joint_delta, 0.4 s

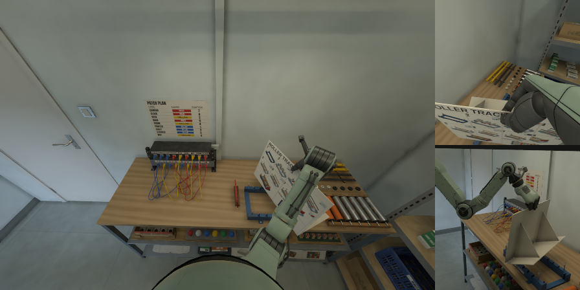R joints 41 32 109 2 -106 53, 589 -380 392, 44 28 -85, 17 -96 -23, 0, tips 18 45 148, 23 60 150, 8 54 76, -14 51 68. Torso joints 825. Base. Head 0 41. Camera 115 -1 963, 75 0 -66, 0 -100 0

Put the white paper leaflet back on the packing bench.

R477531482594472404500t504524491i505476489m500500501 B500500500
